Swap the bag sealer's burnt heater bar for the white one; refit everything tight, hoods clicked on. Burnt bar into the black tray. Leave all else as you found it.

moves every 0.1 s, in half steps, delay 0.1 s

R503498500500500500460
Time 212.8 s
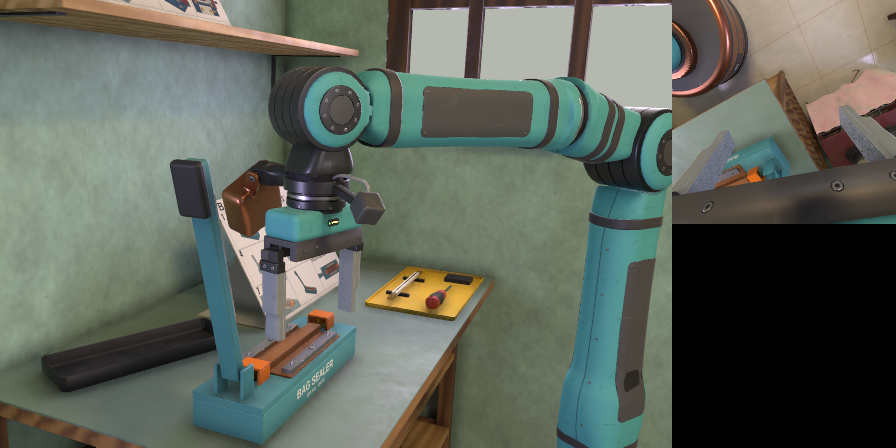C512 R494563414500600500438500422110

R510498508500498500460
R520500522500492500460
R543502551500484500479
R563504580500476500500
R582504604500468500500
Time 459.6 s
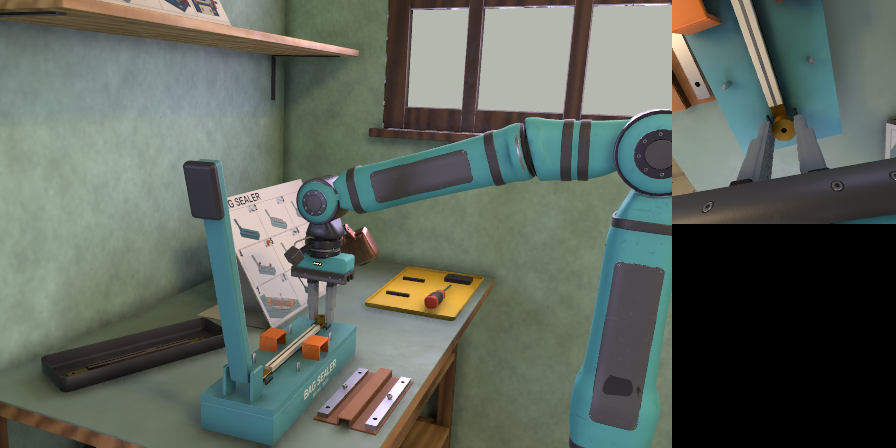C512 R495607534500600500413500550022

R502498499498590501500
hold
R502498499500514500500
hold
R502498499500502500500
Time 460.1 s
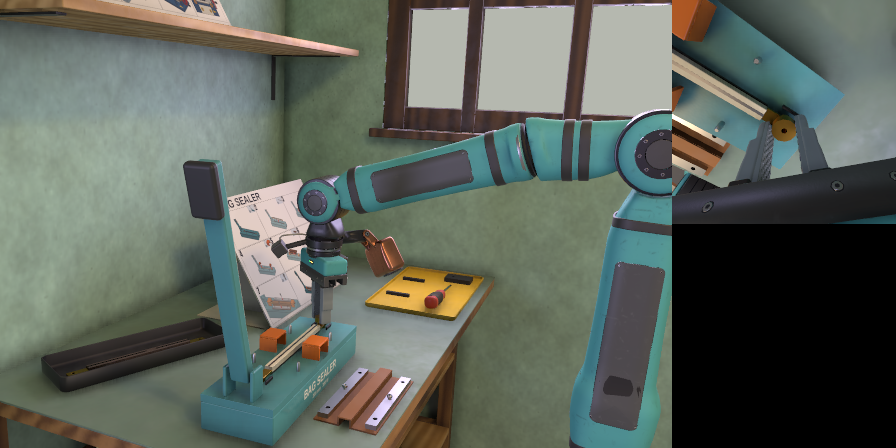C512 R495607534500600500456499590024

hold
hold
R503498500500546500500
R503498500500582500500
R502498499500580500500
hold
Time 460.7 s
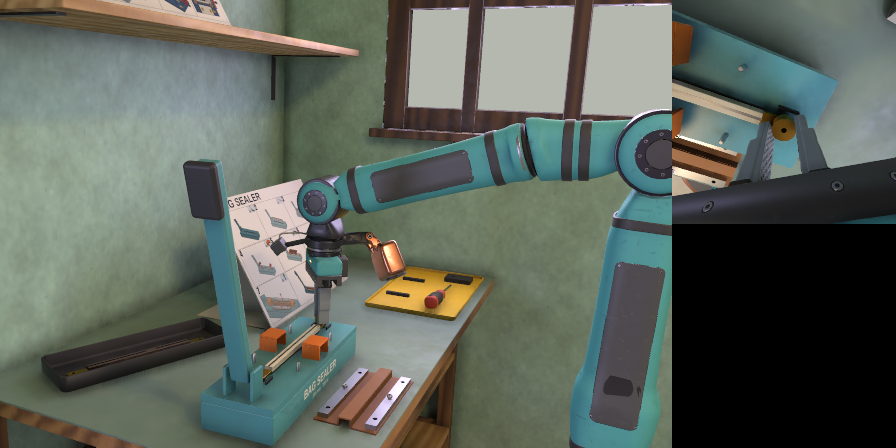C512 R495607534500600501484499599023

hold
hold
hold
R502498499498504501510
hold
hold
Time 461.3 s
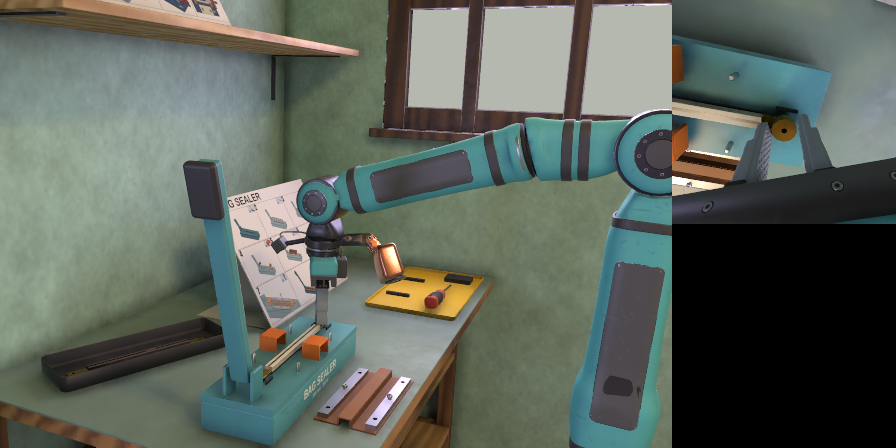C512 R495607534500600500494500600032

R502498499500502500500
hold
hold
R502484499500498500500
R499472496500494500500
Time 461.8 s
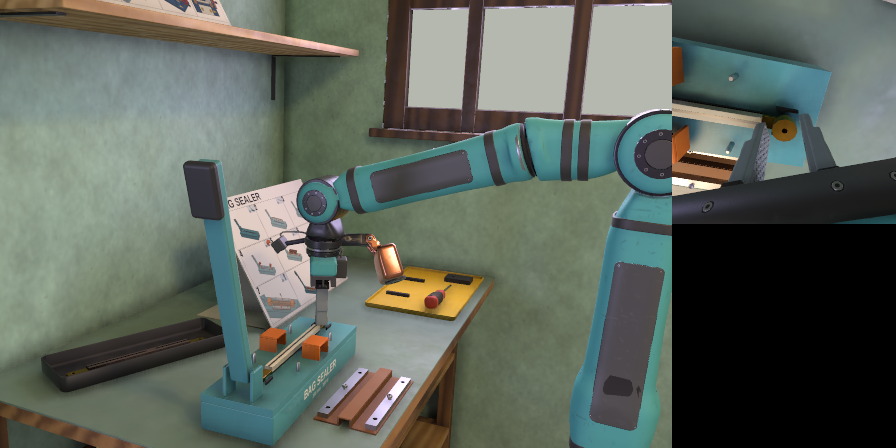C512 R495607534500600500495500600032

R493458483500474503500
R482458467499448506500
R468468444497412510500
R458482427495386511500
R452494417492368513500
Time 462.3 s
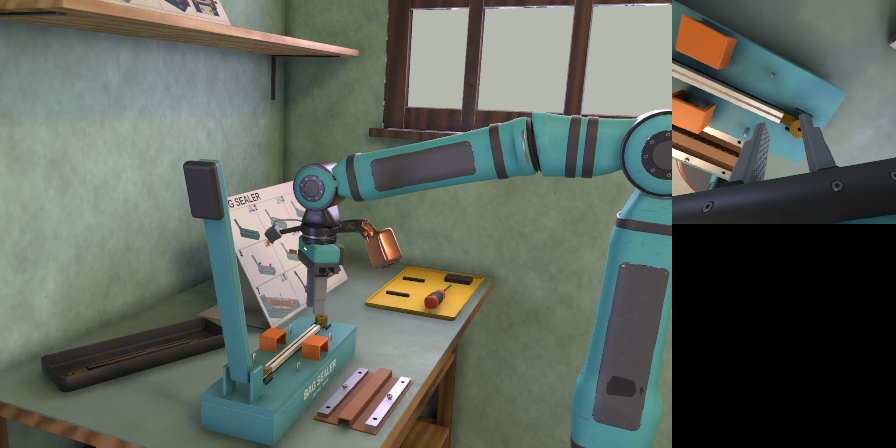C512 R491600527497600499460500592032

R451498412488362511500
R451500412487360509500
R451500412485360506500
R448500412484360501500
R448500412484360499500
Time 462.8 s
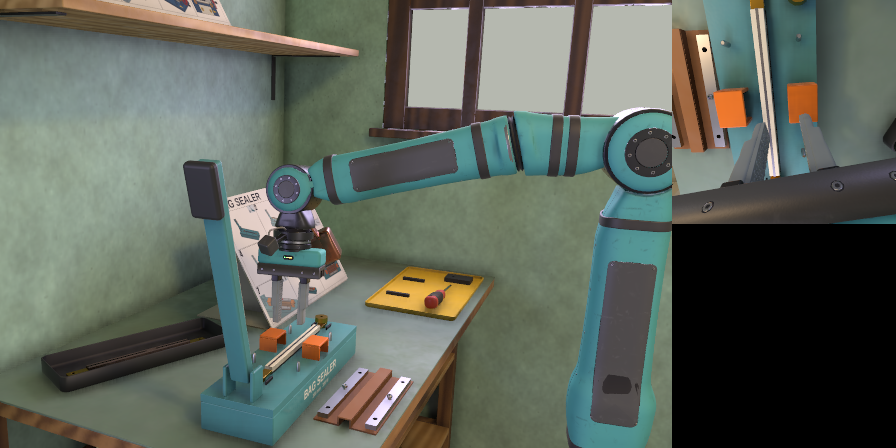C512 R480600508499599486401500510032

R448500412485360496500
R451500412485362493500
R452500414488366489500
R457500421489374488500
R465500436492400489500
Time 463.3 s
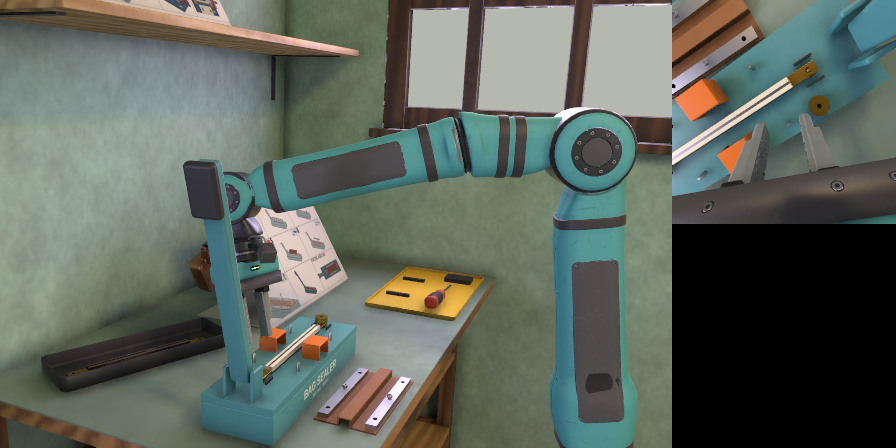C512 R468601489521597486442501418032

R476498456494430492500
R490496478497462495500
hold
R502498499
hold
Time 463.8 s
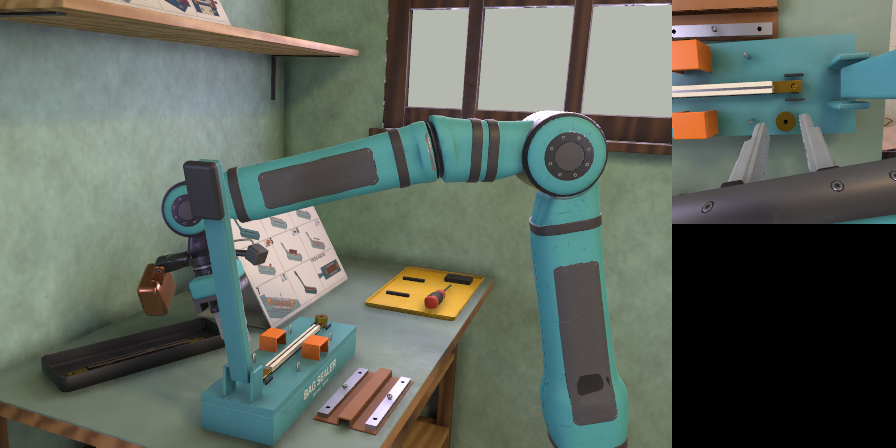C512 R464601482531595494481500402032

hold
R503510500501502502503
R503524500
R503536500
R503540500
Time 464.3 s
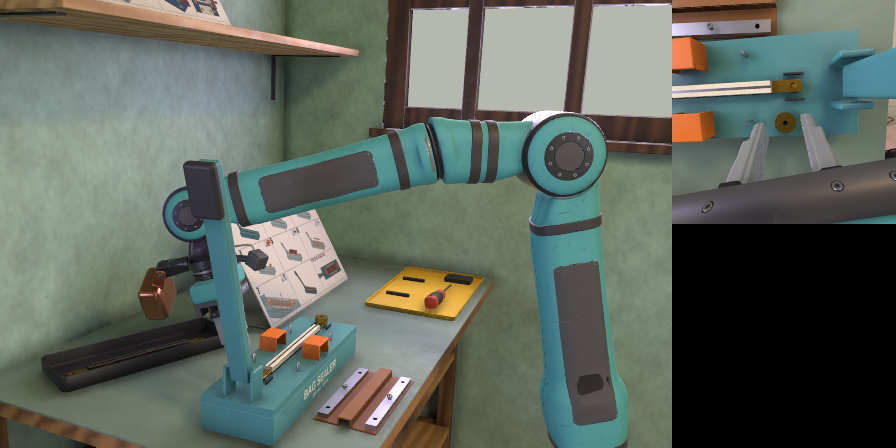C512 R464603482530595495480501402035

R503534500
R503522500
R503510500
hold
hold
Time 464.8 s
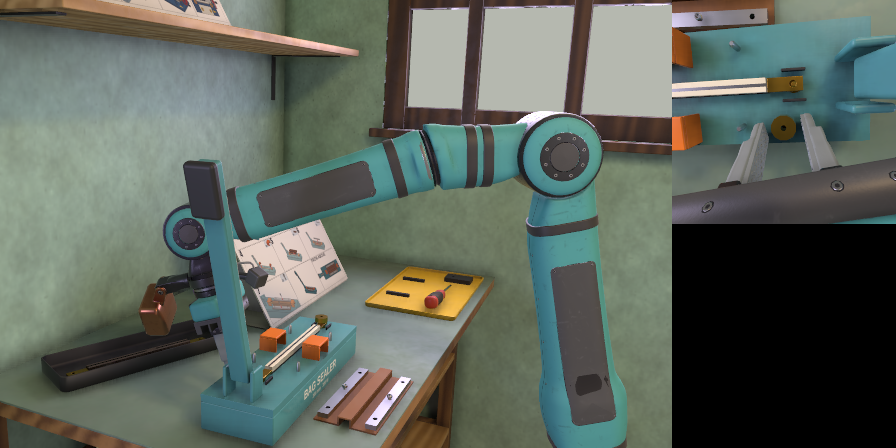C512 R464610482530595495480501402035

hold
R502496499500500500464
hold
hold
R503498500
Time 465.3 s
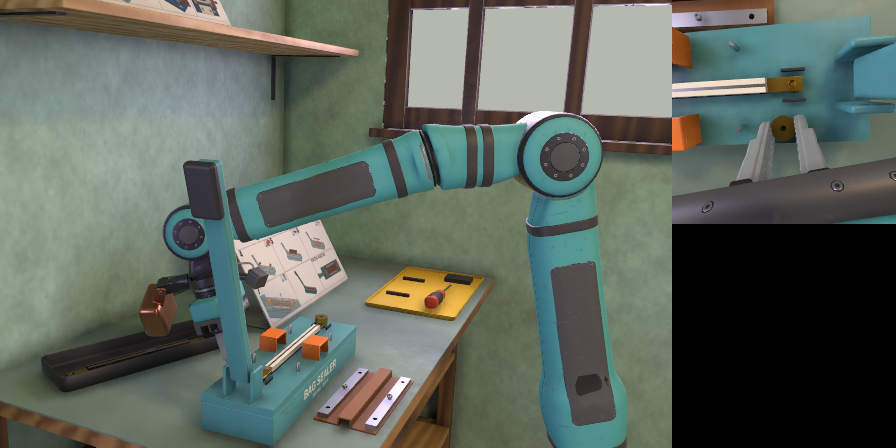C512 R464610482530595495480501402022

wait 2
R504486499
R511476495
R525466483
R538466471
R545478466
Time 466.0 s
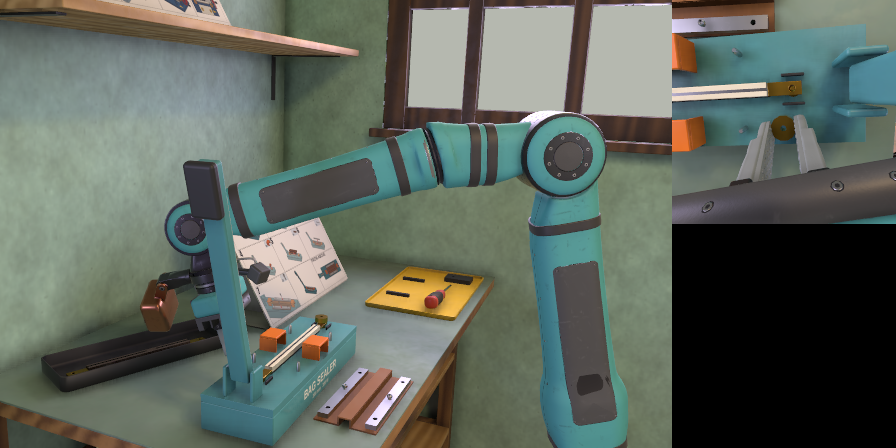C512 R465608481530595495480501402022

R540494470
R525502480
hold
hold
R504498499
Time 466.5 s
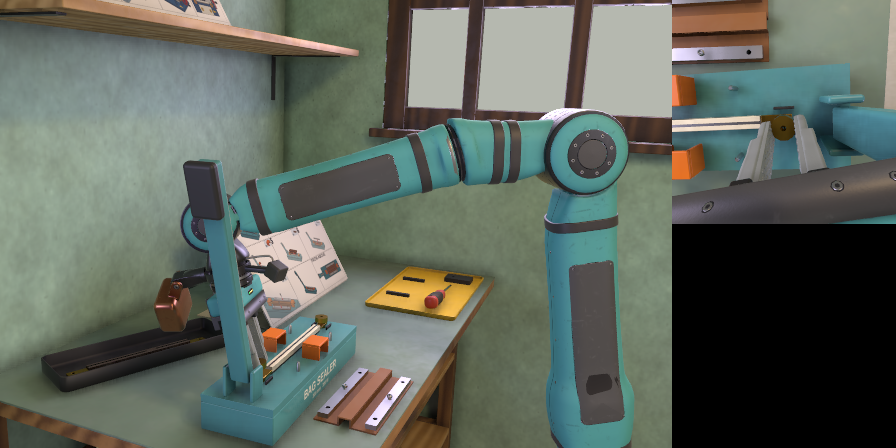C512 R472605475530595494480500402022

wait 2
R506502501
R506506501503496500500
R506510501
R503510500
hold
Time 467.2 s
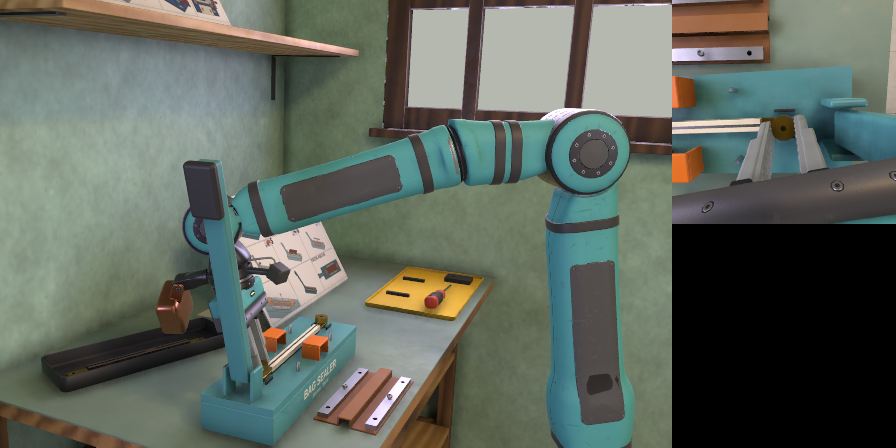C512 R472606475530595494481500402022

hold
R503500500
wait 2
R503500500500544500500
R503500500500586500500
R503500500500620500500
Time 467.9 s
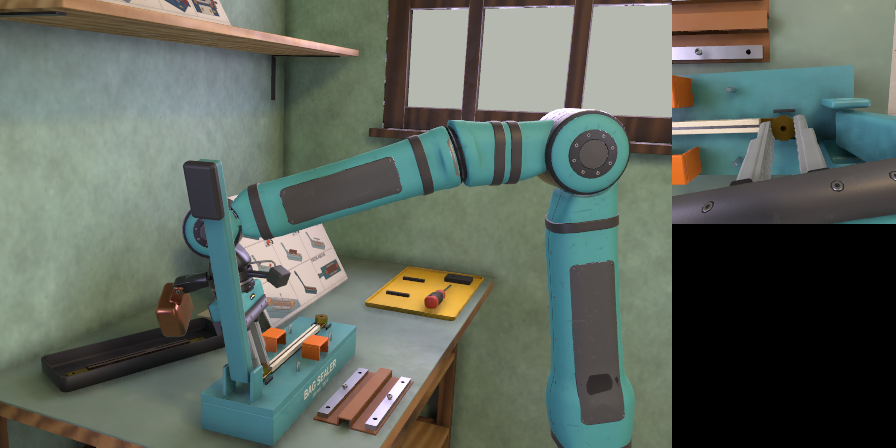C512 R472607475530595493477500403022

R503500500500626500500
R502500499500628500500
R502500499502626499500
R502500499500626500500
R502500499500626500500
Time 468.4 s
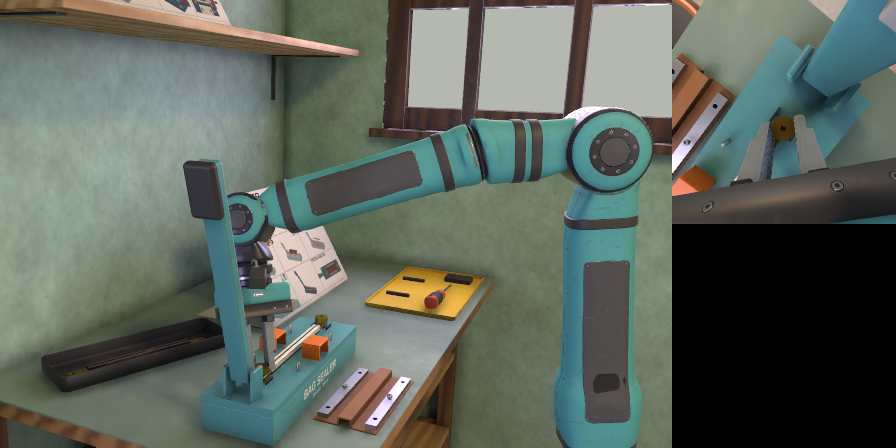C512 R472607475511595472408500461022

R502500499500628500500
R502500499500628500500
R500500500499622498500
R500500500497616500500
R500500500497608500500
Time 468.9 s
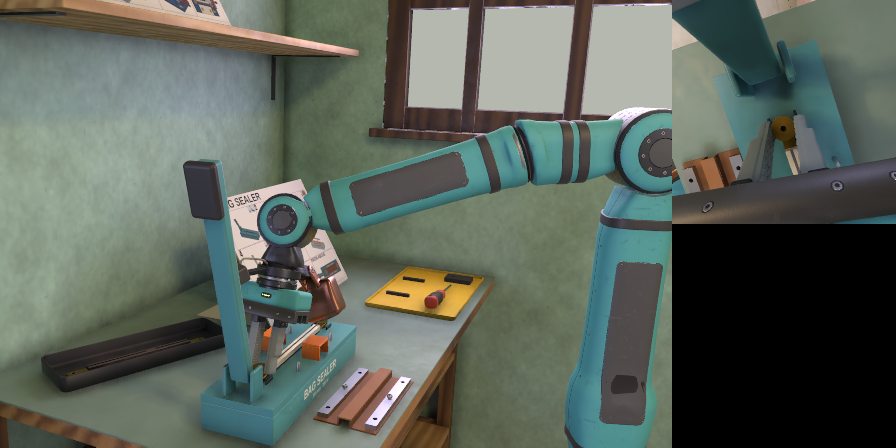C512 R472607475483595475416499554022

R500500500498602501500
R502500499498592501500
R502500499498562501500
hold
hold
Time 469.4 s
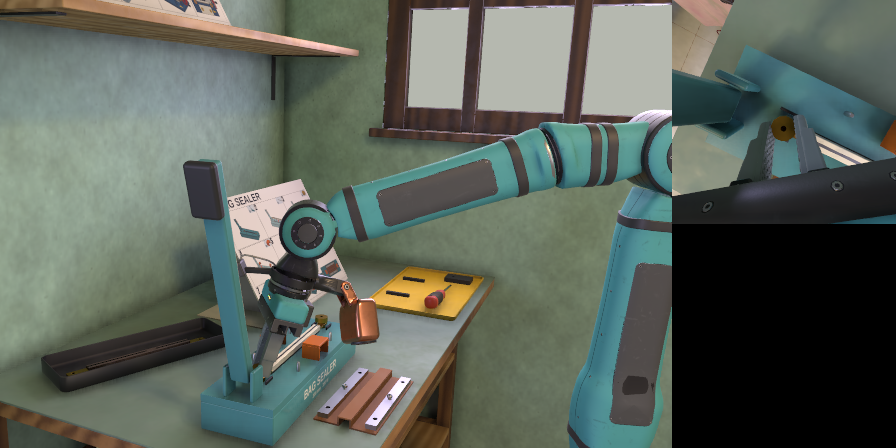C512 R472607475470595493474499597022

R500500500
hold
R500500500498492501510
R500500500500462500509
R502498499500430500500
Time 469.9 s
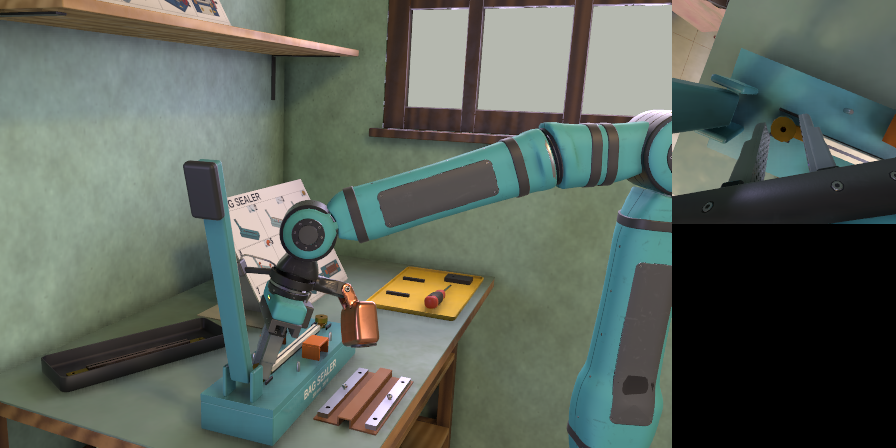C512 R472607475470595493475499597032

R504496499500406500500
R504496499500396500500
R503496500500390500500
R502496499500382500500
R503498500500376500500
